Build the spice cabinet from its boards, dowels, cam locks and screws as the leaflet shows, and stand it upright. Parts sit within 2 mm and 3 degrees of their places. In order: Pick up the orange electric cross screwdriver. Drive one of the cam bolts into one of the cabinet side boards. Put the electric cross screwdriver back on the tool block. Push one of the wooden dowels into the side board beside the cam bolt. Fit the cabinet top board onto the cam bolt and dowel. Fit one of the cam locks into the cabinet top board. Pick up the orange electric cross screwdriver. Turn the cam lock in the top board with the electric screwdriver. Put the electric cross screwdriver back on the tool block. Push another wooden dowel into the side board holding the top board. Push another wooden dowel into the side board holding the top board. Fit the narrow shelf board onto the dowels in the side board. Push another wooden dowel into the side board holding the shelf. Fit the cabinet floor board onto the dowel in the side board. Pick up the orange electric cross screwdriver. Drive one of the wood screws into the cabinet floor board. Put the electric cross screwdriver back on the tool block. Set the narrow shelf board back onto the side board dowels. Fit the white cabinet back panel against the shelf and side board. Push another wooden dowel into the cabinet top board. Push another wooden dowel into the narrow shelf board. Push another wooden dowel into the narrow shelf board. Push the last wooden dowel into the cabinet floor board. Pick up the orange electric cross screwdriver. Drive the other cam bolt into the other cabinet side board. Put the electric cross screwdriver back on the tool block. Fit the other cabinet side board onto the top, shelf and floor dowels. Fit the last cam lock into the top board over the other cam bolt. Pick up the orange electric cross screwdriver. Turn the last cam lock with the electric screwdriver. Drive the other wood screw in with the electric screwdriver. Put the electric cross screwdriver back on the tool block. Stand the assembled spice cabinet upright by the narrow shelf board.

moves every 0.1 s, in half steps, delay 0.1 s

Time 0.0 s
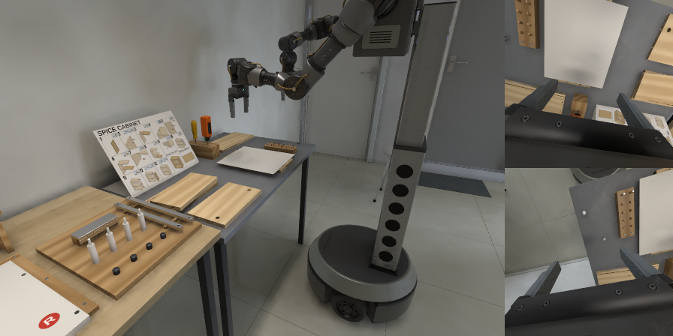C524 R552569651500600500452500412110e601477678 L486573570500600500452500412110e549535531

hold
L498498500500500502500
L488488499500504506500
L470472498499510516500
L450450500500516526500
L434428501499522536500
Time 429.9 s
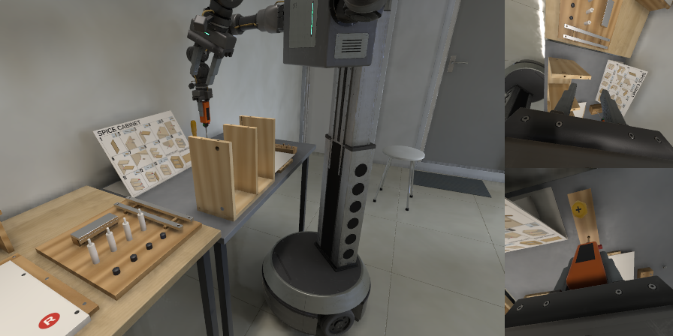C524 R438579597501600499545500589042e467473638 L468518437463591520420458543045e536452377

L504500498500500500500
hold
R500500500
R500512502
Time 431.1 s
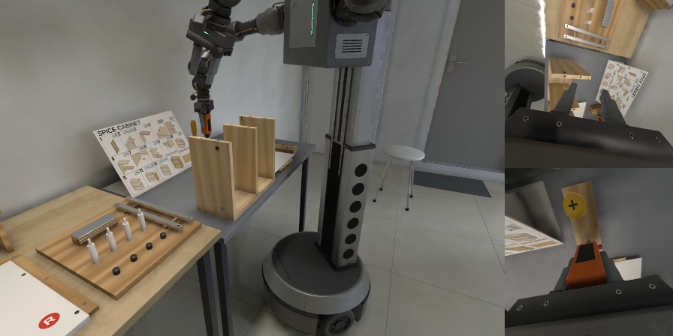C524 R439594596500600500545500589042e466484634 L469518436463591520420458543045e535451378

hold
hold
hold
R500500502500500500528
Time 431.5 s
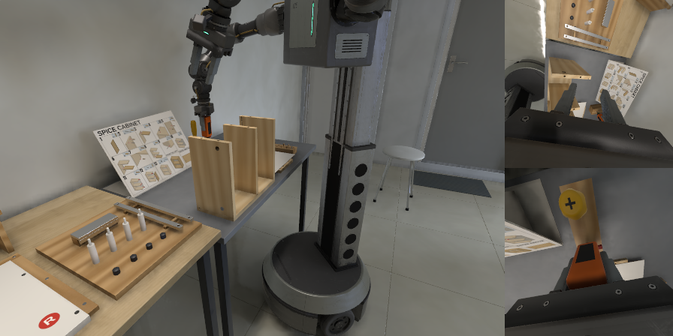C524 R439597596500600500545500589042e465486633 L469518436463591520420458543045e535451378

hold
hold
hold
hold
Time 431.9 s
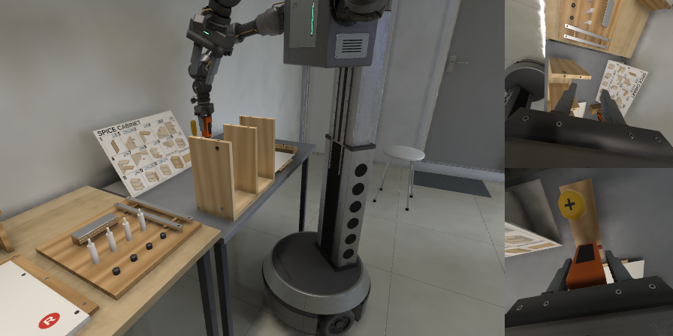C524 R439597597500600500545500589066e465486633 L469518436463591520420458543045e535451378

hold
R500496500
R502470500
R502440500
R500422498
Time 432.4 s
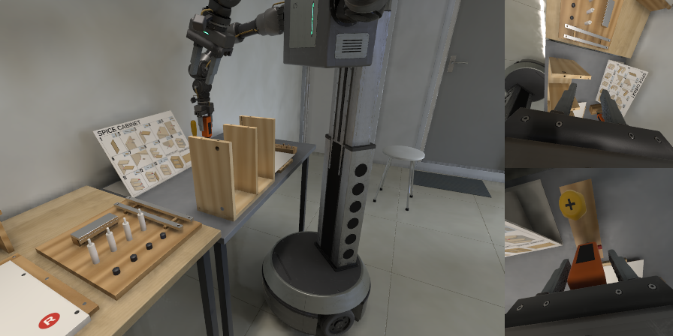C524 R439595597500600500545500589070e466484634 L469518436463591520420458543045e535451378

R500420500
R500420500
R498420498498502500500
R480420479489506509500e516460525
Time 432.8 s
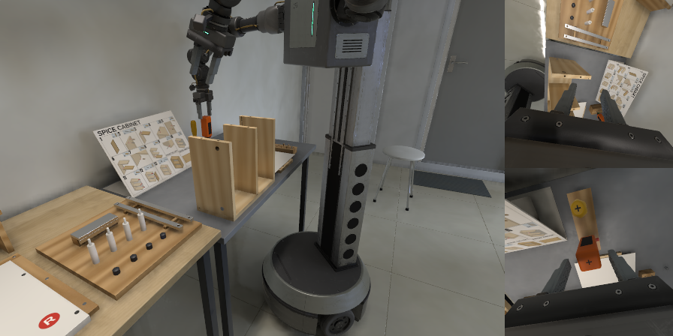C524 R439579597499600500545500589070e468476639 L469518436463591520420458543045e535451378

R457418459478512522500e525464532
R446416446470516530500
R444414444468518530500
R444414446468518529500
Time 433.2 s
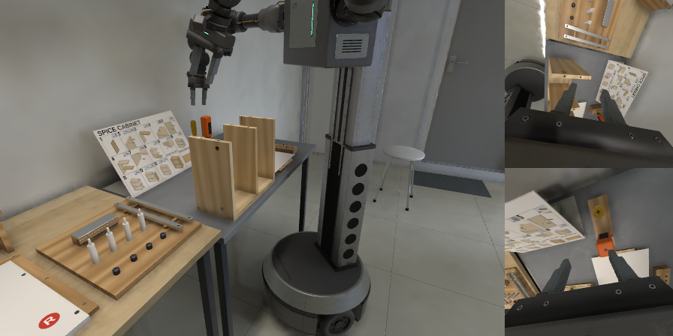C524 R431562590486598487550519584070e473469645 L469518436463591520420458543045e535451378

R442412446466516529500
R444414446464516529500
R444412446462514529500
R444410446462514527500e517498517
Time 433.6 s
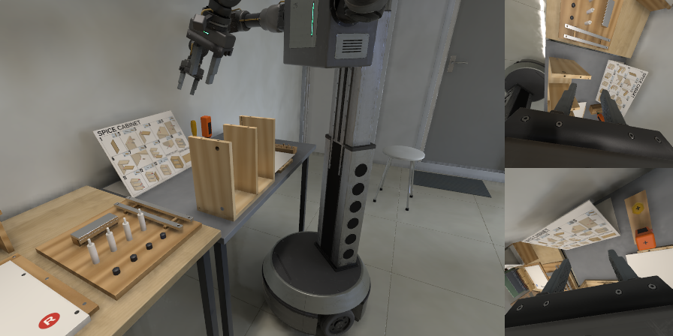C524 R420544578464587468553548570070e478467650 L469518436463591520420458543045e535451378

R446410448462514527500e509498509
R444408446462514527500e509502507
R448414450462512525500e504504504
R465442467475506516500e502506502
